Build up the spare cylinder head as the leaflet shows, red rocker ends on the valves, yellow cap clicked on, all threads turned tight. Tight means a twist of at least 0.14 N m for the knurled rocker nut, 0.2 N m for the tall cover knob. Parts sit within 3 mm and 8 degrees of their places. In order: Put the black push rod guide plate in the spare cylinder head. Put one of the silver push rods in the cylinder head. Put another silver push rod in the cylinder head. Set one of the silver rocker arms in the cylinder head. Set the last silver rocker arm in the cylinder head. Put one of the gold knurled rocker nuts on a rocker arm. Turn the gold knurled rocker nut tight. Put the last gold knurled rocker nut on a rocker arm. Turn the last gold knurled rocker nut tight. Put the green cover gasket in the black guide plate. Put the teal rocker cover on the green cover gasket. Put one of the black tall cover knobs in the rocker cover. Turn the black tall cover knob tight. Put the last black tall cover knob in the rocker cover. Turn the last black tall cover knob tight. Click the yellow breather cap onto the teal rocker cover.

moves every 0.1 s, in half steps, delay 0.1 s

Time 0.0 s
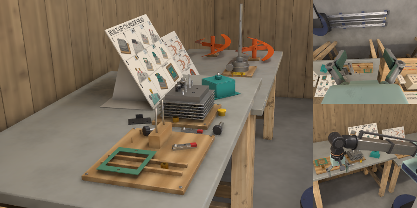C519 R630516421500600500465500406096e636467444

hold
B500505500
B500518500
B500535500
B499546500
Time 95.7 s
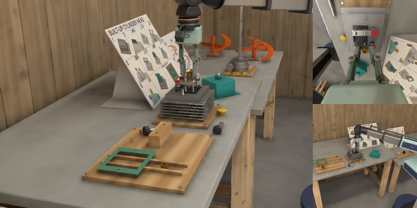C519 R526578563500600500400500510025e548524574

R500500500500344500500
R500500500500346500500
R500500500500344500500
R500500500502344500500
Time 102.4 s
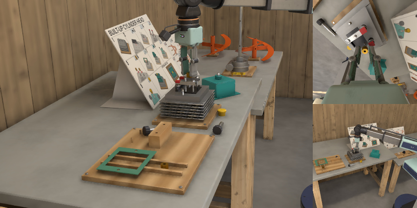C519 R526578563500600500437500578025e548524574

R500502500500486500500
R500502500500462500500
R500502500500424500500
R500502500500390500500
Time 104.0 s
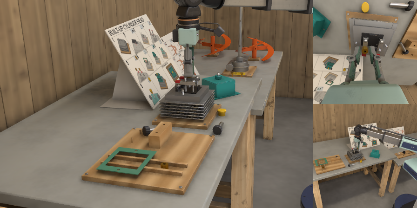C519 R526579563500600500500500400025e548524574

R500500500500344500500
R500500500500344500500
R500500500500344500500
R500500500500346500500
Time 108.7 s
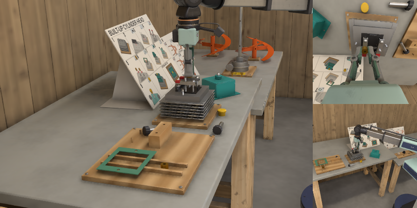C519 R526579563500600500458500409017e548524574

R500500500500654500500
R500498500500656500500
R500498500500656500500
R500498500500656500500
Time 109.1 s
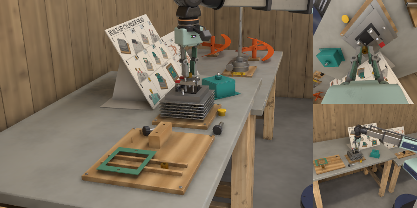C519 R526579563500600500408500460017e548524574

R500498500500656500500
R500498500500652500500
R500498500500632500500
R500498500500606500510
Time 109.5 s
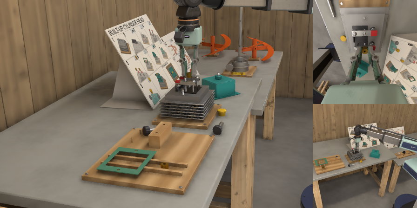C519 R526579563500600500413500550017e548524574

R500498500500568500508
hold
hold
R500500500500502500500
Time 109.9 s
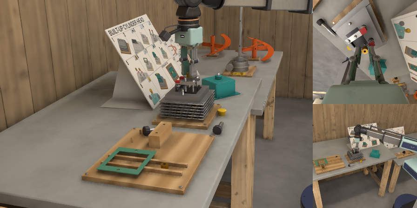C519 R526579563500600500437500578025e548524574

R500502500500486500500
R500502500500464500500
R500502500500426500500
R500500500500392500500
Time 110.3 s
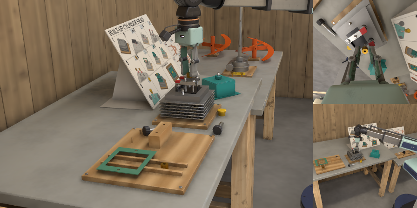C519 R526579563500600500430500572025e548524574

R500500500500366500500
R500500500500356500500
R500500500500350500500
R500500500500348500500
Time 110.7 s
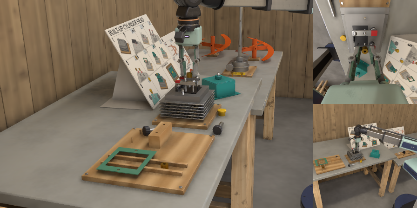C519 R526579563500600500401500511025e548524574

R500500500500348500500
R500500500500348500500
R500500500500348500500
R500500500500348500500
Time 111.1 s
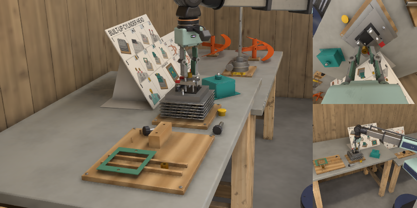C519 R526579563500600500418500443025e548524574

R500500500500348500500
R500500500500348500500
R500500500500348500500
R500500500500348500500
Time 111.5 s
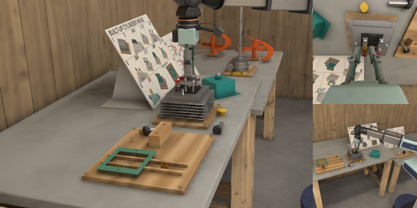C519 R526579563500600500495500400025e548524574

R500500500500348500500
R500500500500348500500
R500500500500348500500
R500500500500348500500
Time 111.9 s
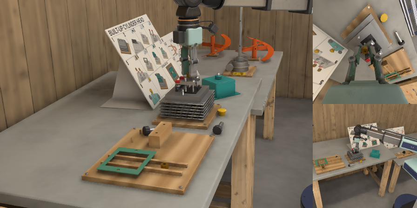C519 R526579563500600500570500428025e548524574

R500500500500348500500
R500500500500348500500
R500500500500348500500
R500500500500348500500
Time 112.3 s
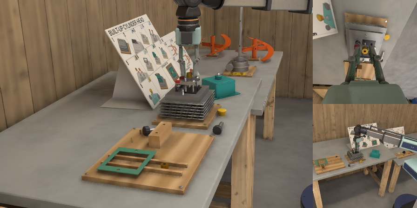C519 R526579563500600500600500502025e548524574

R500500500500348500500
R500500500500348500500
R500500500500348500500
R500500500500352500500
